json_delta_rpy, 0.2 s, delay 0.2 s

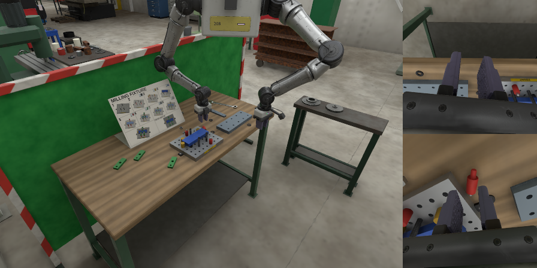R 164 -131 957, -1 0 -100, -64 77 0, 25. L 321 209 1040, 0 0 -100, 73 -68 0, 27. Base. Camera 1450 66 1739, -81 -13 -57, -16 99 -1

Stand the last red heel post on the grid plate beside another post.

{"right": {"position": {"x": -3.6, "y": -0.6, "z": -9.6}, "rotation": {"roll": 0.1, "pitch": 0.2, "yaw": -1.7}}}
